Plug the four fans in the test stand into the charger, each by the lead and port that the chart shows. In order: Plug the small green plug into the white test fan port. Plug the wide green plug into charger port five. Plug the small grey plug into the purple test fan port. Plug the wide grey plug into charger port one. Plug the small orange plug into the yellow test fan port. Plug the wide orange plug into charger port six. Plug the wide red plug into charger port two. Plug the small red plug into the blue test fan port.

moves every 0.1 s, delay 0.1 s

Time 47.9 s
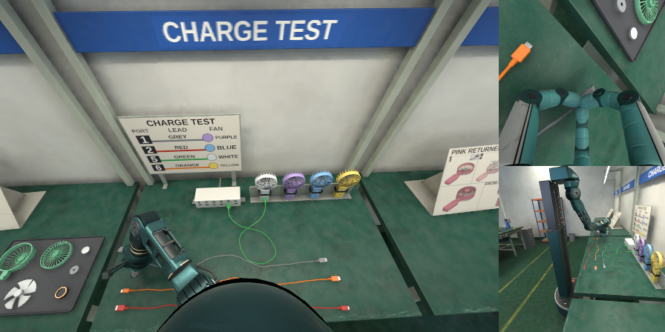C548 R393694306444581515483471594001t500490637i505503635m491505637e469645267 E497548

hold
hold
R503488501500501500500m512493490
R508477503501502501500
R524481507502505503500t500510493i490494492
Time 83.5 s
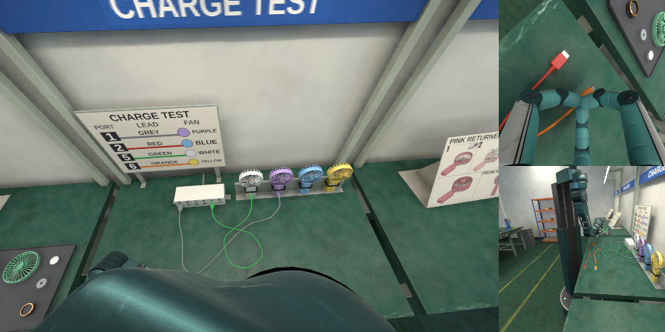C552 R390683261442581511476471593001t500490637i505503635m491505637e478648248 E534552

R521481515500506501500
R533490524500510502500t500511492i489493490m514492488
R540497529501511503500t500513491i487493489m515491487
R543499530501512503500t500514490i486492487m517490485
R543500529501512502500
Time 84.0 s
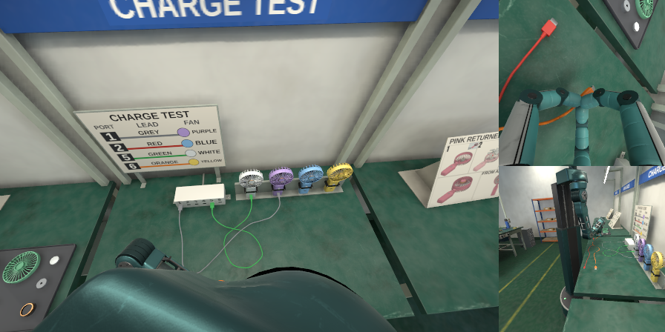C552 R409678275442579522495470595001t500490637i505503635m491505637e491652246 E534552

R542501529501513502500
R542502530502513502500i485491486
R543502530502512502500
R543501530502512501500
R543501530503513501500
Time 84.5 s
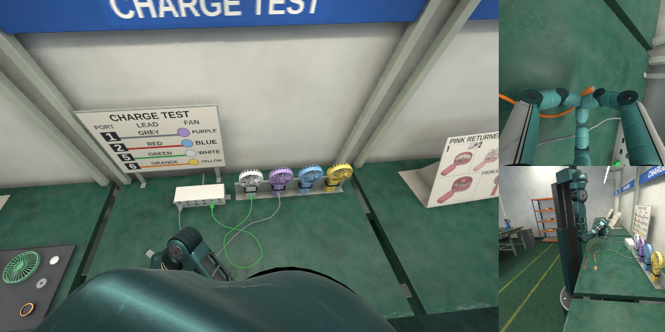C552 R430679289445576535515468594001t500490637i505503635m491505637e504653239 E534552

R543501530504513500500
R543502529504513500500
R543502528504512500500
R544501528505512500500
R544501528506512500500
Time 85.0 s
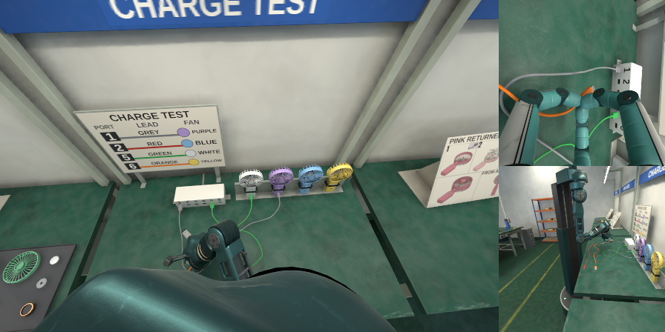C552 R456679307455572553538461584001t500490637i505503635m491505637e507653232 E534552

R545502527506512500500
R545502527506512500500
R546502526507512500500
R546502525507511499500
R547503524507511499500
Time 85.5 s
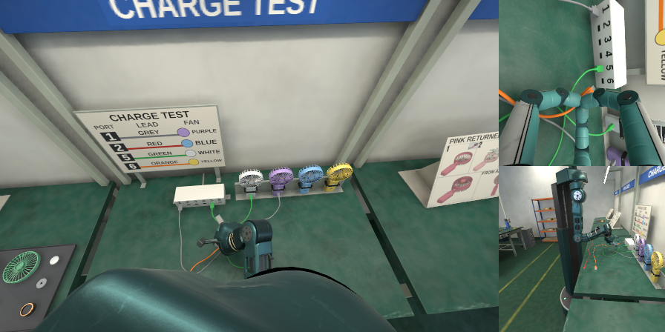C552 R481680321467564569554453570001t500490637i505503635m491505637e505653230 E534552

R547503523507511500500
R548502521507510500500
R548502520507510500500
R549502519506510500500
R550501517506509500500
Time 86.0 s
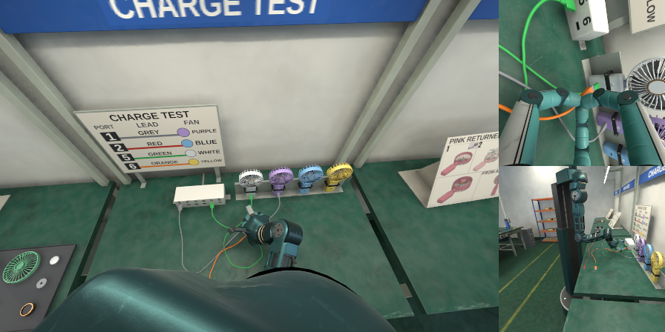C552 R508681332480555581566446553001t500490637i505503635m491505637e504653234 E534552

R551501514505508501500
R551501512504508501500
R551501511503508501500
R551501509503507501500
R552500506502506502500
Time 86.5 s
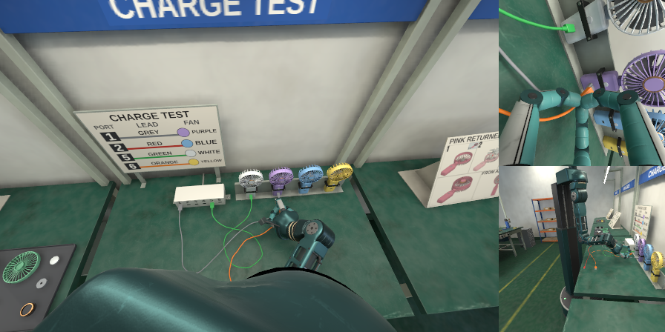C552 R533681337488548587573445541000t500490637i505503635m491505637e511653244 E534552

R552500504501506502500
R553500503500506502500t500511492i489494491m513492489
R553500501498505502500m514492488
R553499500498504503500t500513491i487493489m515491487
R553499499497504503500t500514490i486492487m517490485
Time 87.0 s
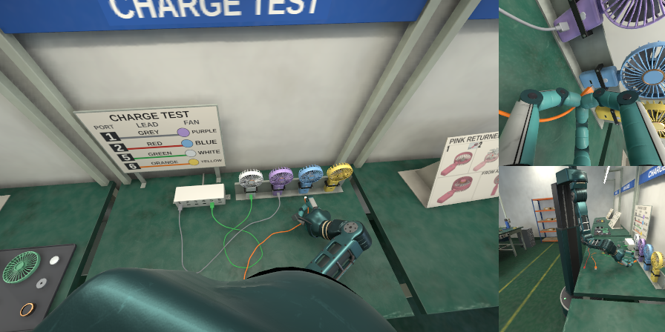C552 R562681338494548587579449534000t500490637i505503635m491505637e527649254 E534552

R552499498497504503500t500513491i487492489m515491487
R552499498496504503500t500514489i485492487m517490484
R548501500496504503500t500513490i487492488m515491486
R533508510t500514489i485491486m517490484
R515515519498501501500t500515489
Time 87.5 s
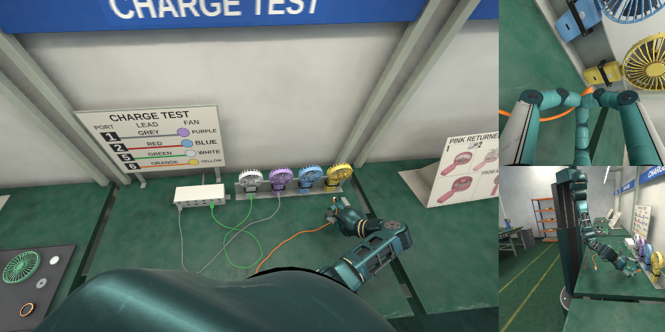C552 R587682339496552585583455532000t500491637i505503636m491505638e547638262 E534552

R504516522
R500514518
R498508510
R499502503
Rt500513490i486492488m516491486
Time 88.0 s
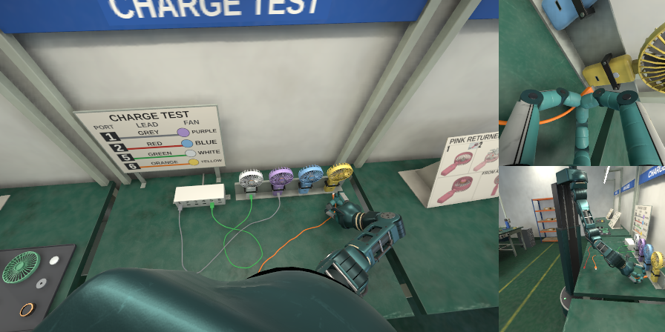C552 R588688346496553584584456532000t500491638i505503636m491505638e551633268 E534552

Rt500511492i489494491m513492489
R500500501
R499501505
R499501508500499499500
R499500510
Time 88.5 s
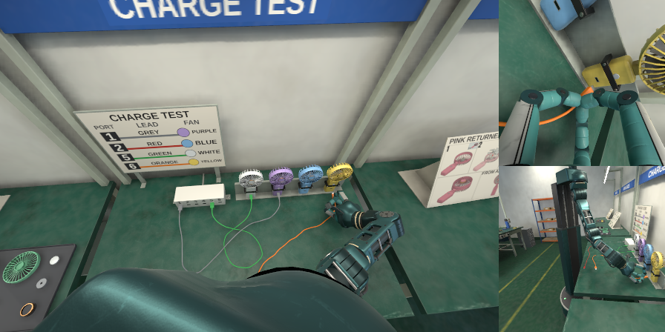C552 R587688348496553584583455533000t500491638i505503636m491505638e552632269 E534552

R499500510501499499500
R499500508
R499500505
R500498503
R500496501
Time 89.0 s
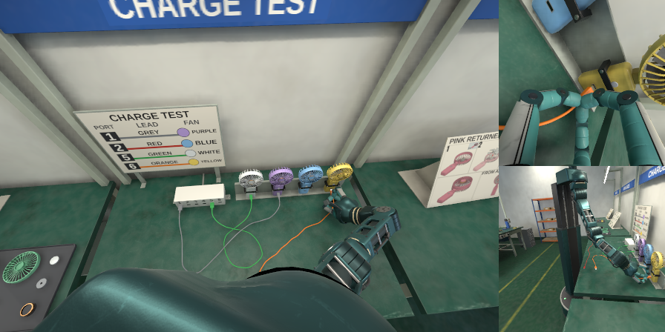C552 R587688352495553585583454533000t500491638i505503636m491505638e553630272 E534552

R499495501t500512491i488493490m514492488
R499494502t500513490i487492488m516491486
R500494502t500514489i485491486m517490484
R500494503t500515488m518490483
R500496503i485491485
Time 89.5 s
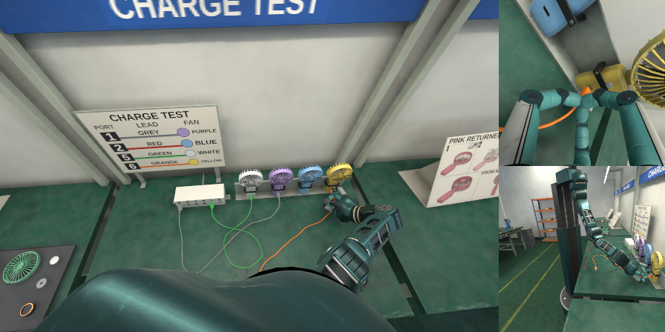C552 R587686352495553585583454533000t500491637i505503636m491505638e552631272 E534552

hold
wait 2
Rt500517486i482490482m520488480
R499498504t500519484i480488478m523487476
R499498505t500520483i479488477
R499499507m524486475
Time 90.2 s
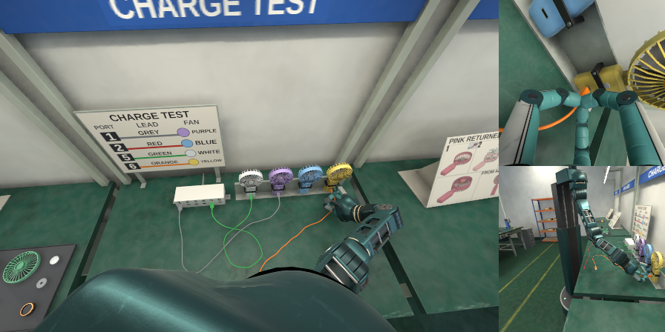C552 R587686352495553584583455533000t500491637i505503636m491505637e552631272 E534552

R500499508
R500498509
R499498510
R499498511
R499498513
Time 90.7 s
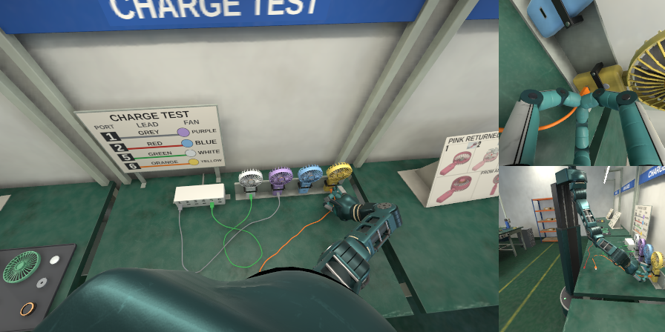C552 R587686353495554584583455533000t500491637i505503636m491505637e552630273 E534552

R498498513
R498499511
hold
R499498507
R499499504
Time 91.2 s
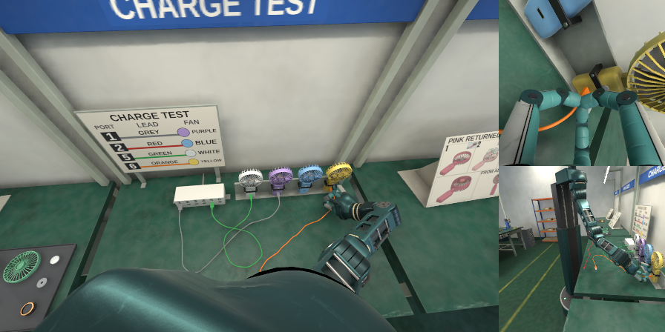C552 R587686354495553584583455533000t500491637i505503636m491505637e553630274 E534552

R499499502
R499499500
R500500498
R500500498
R500500497
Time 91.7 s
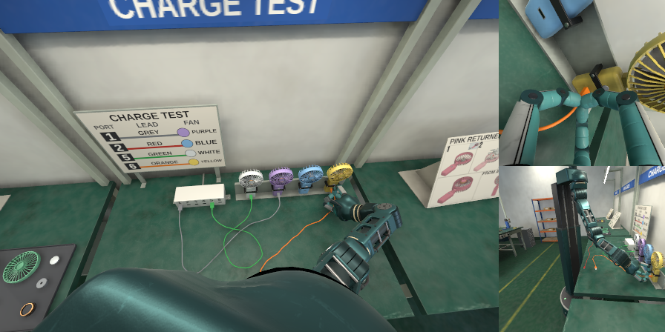C552 R587686352495553585582454533000t500491638i505503636m491505638e552631271 E534552

Rt500519484i480489479m522487477
Ri480488478m523487476
R501499498t500520483i479488477m524486475
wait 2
R500500498
R500500499t500514488i485491484m518490482
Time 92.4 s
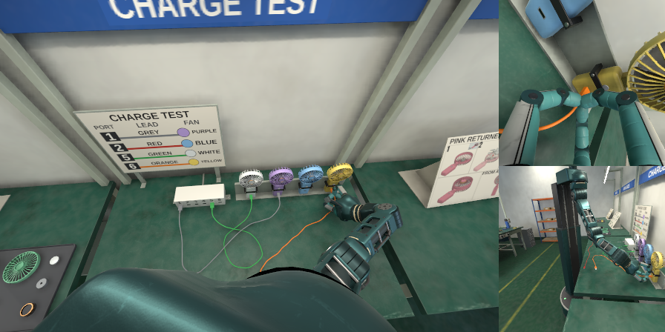C552 R587686352495553585582454533000t500491638i505503636m491505638e553631271 E534552

R500499498t500503494i498499494m506497492
R500498497t500494499i508505500m496502498
R500498495t500493499i509505500m495503498
R501496494t500493500i508505502m494503500
R500494494t500497500m497502501
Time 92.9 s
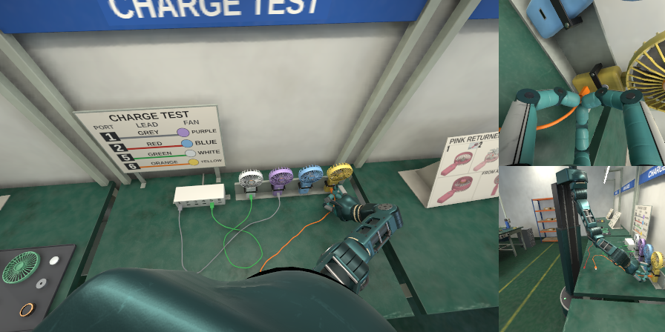C552 R587685351495553585582454533011t500485636i511506635m488507636e552632271 E534552

R500493492
R501492488t500501500
R501491484
R501491483
R501492484
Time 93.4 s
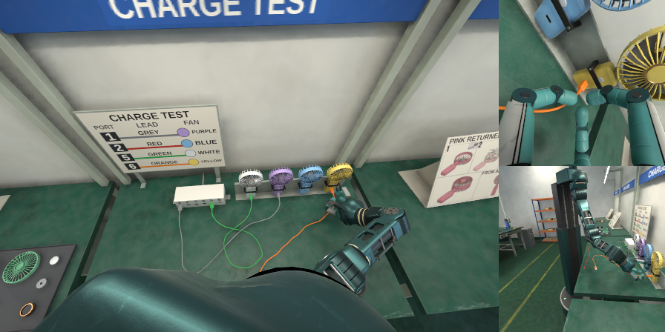C552 R587681345495553585582454533016t500484636i514508636m486508636e549636266 E534552

R501496490
hold
hold
R499498493500504501500t500498500i502501500m499501500
R497496483499508502500
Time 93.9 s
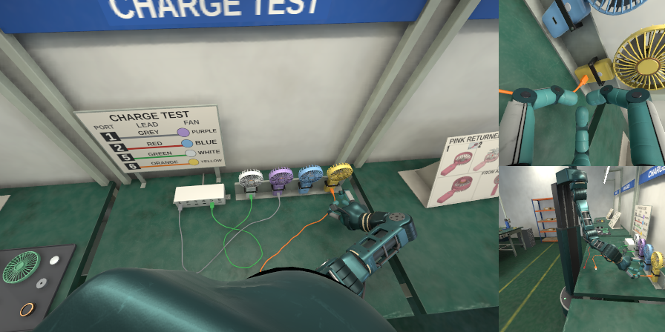C552 R588679342496553585583454533016t500484636i514508636m486508636e548638263 E534552

R495498474499512503500
R494500470500515504500
R493501468500517504500
R493502467499518504500
R493502467499518505500
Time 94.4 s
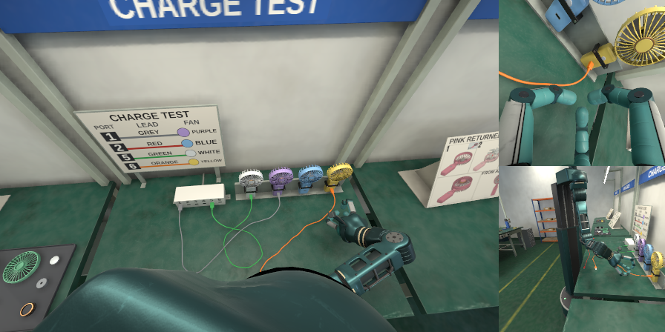C552 R585678327515555583591460510019t500482636i516509636m485509636e532648250 E534552

R493502466499517505500
R494502466500517504500
R494503467500518504500
R494502467499518504500
R494502467499518504500
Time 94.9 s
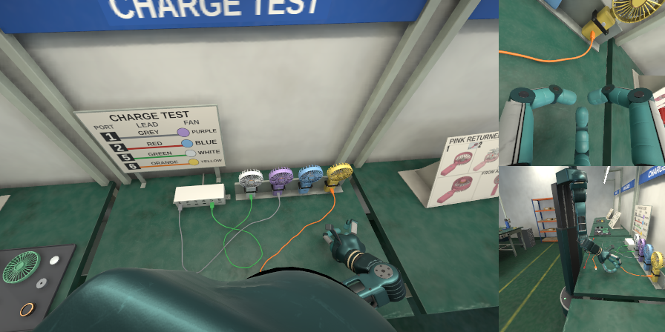C552 R582680308536558573593468480019t500482636i516509636m485509637e515653241 E534552

R494502467499518504500
R493502467499517504500
R494502467499517504500
R494502467499518504500
R494502468499518504500
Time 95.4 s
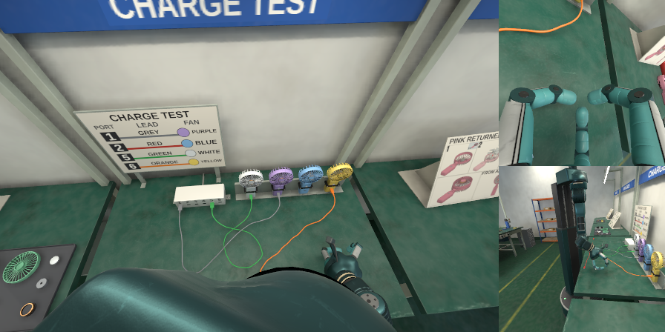C552 R579681287554563555582475448019t500482636i516509636m485509637e498653236 E534552

R494502468498518504500
R495502467498518504500
R494502467499518504500
R494502467499518504500
R495502467499518504500
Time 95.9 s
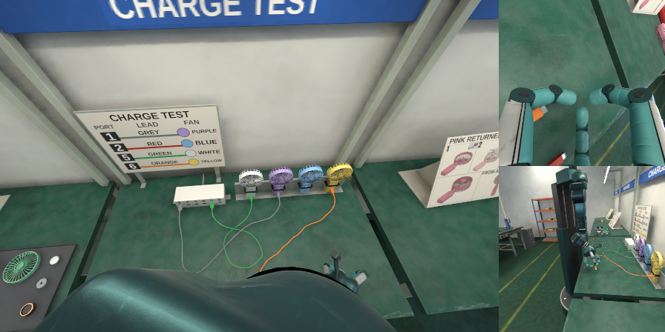C552 R576682271563568536565479426019t500482636i516509636m485509637e485651238 E534552

R495502467498518504500
R495502468498518504500
R495501468499518504500
R495501467499518504500
R494502467498517504500
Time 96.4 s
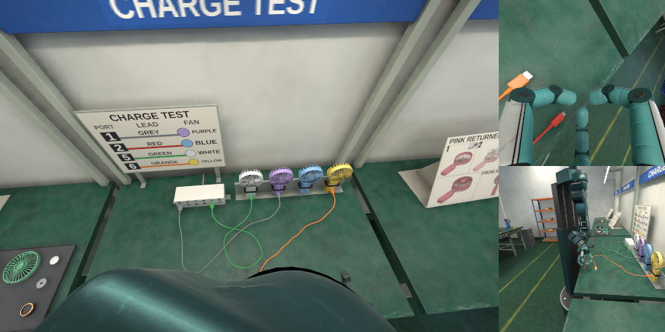C552 R574683252566574513538482409019t500482636i516509636m485509637e479649245 E534552

R495502467498518504500
R495502467498518504500
R495502467499518504500
R495502467499518504500
R495502467498518504500
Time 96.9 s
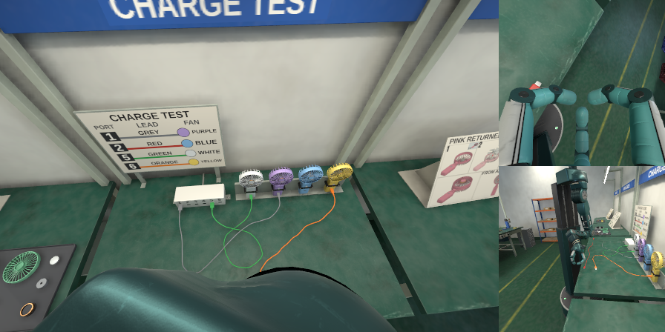C552 R570684234561579491509482402019t500482636i516509636m485509637e479648251 E534552

R496502467498518504500
R496501467499518504500
R496501467499518505500
R496502467498518505500
R496502467498517504500
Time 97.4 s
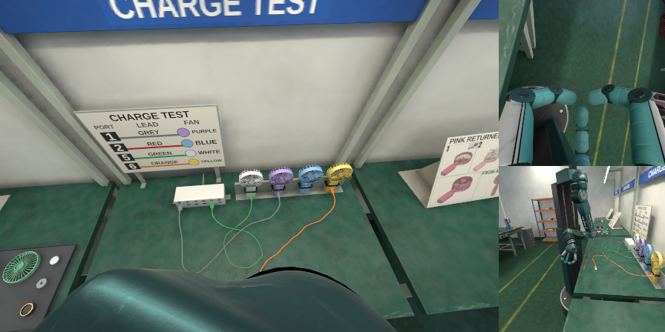C552 R567685213546583469474479406019t500482636i516509636m485509637e485650253 E534552

R495502468499517504500
R496501471499516504500
R497501475499513503500
R498501480499510502500
R498501485499508502500
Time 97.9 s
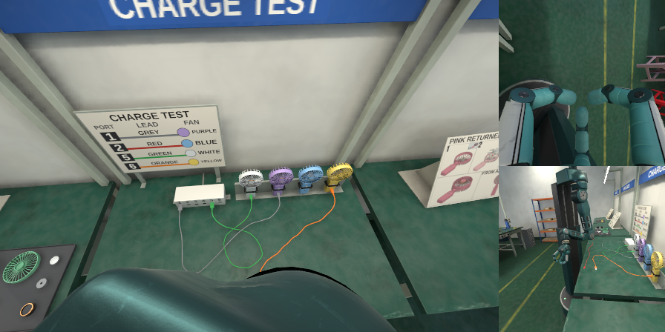C552 R565686199532585458453476415019t500482636i516509636m485509637e491651250 E534552

R499500492499505501500
hold
hold
hold
hold
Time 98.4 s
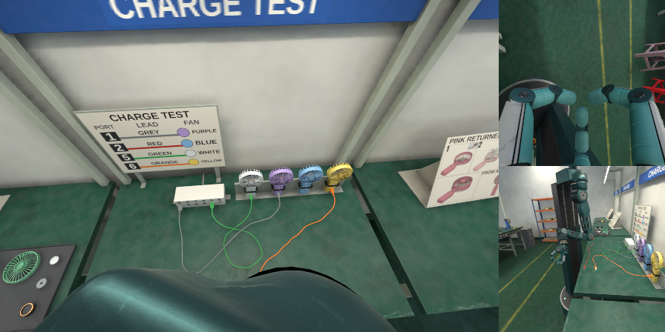C552 R565686196528585456449474418019t500482636i516509636m485509637e492651250 E534552

B500500501
B500500507
B500500517
B500500527
R500500501 B500500536
B500500544
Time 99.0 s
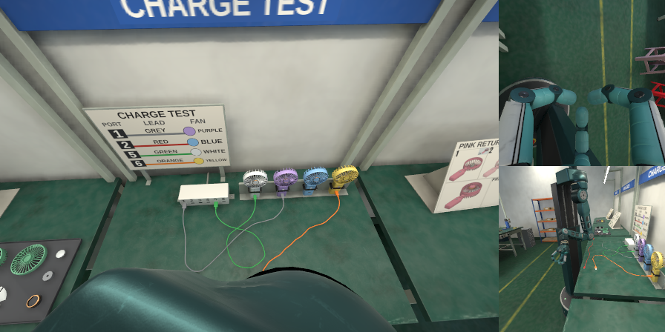C552 R565686196528585456449474418019t500482636i516509636m485509637e492651250 E534552

B500500551
B500500558
B500500564
R500500500500499500500 B500500569
B500500574
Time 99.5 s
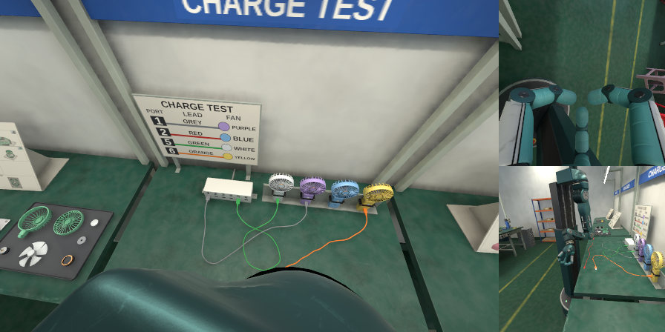C552 R565686197528585456449474418019t500482636i516509636m485509637e492651250 E534552

B500500578
B500500580
R500500501 B500500582
B500500583
B500500582
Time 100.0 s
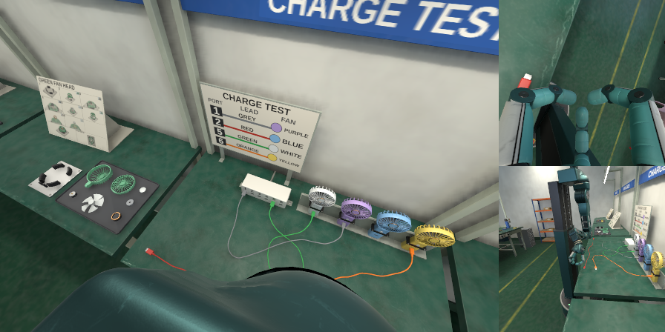C552 R565686197529585456450474418019t500482636i516509636m485509637e491651250 E534552

B500500581
B500500579
B500500575
B500500570
B500500565
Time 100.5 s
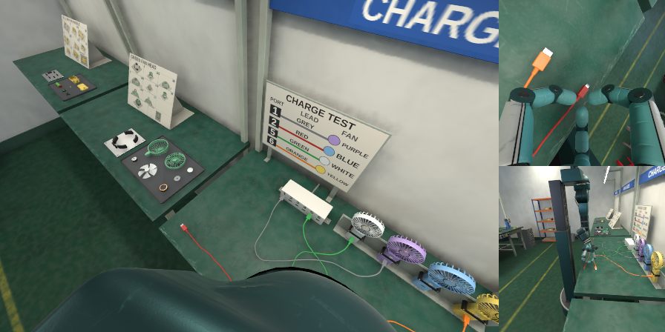C552 R565686197529585456449474418019t500482636i516509636m485509637e492651250 E534552

B500500559
R500500499 B500500552
B500500545
B500500537
B500500528
